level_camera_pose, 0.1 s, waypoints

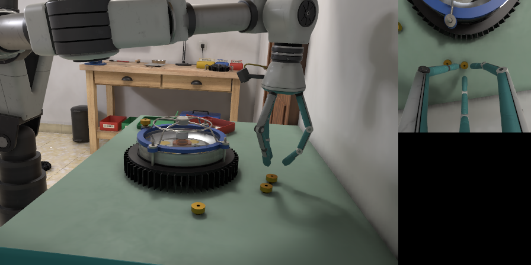R 171 239 641, 0 100 1, 73 0 68, 33, tips 0 -23 199, 20 11 200, -20 12 199. Base. Camera 294, 1 28 96, 100 -4 0
R543560410500600501573500568033t500500500i500500500m500500500 B500500500

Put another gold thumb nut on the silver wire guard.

R543565410500600501574500567033 B501500500
